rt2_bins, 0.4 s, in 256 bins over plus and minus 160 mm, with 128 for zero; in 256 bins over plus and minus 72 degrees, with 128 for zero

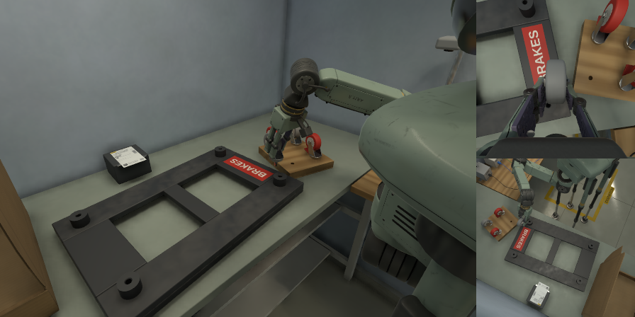R 657 31 135, 34 7 -94, 24 -97 1, 33. Base. Camera 18 380 511, 82 -29 -50, -34 -94 -1

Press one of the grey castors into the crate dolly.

0 93 193 131 128 128 142 255 128 128 128
